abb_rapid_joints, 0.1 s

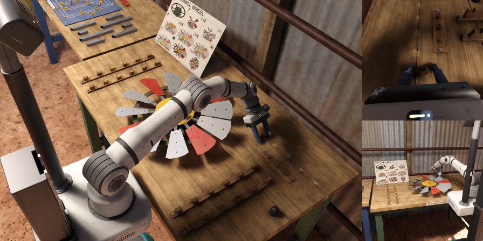R joints -13 71 53 -43 67 -64, 777 14 16, 8 -63 -77, -99 -13 1, 52. Torso joints 564. Base. Camera -79 -660 1202, 36 58 -73, 86 -51 2
MoveAbsJ [-12.5,71.2,53.4,-43.4,67.3,-63.6], vmax, fine, tool0;
g_MoveTo 51.7;
Set_torso [564.0];
Set_base [0.0,0.0,0.0];

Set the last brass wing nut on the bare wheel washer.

MoveAbsJ [-7.9,70.4,49.3,-24.9,67.1,-78.6], vmax, fine, tool0;
Set_base [0.1,0.0,0.0];
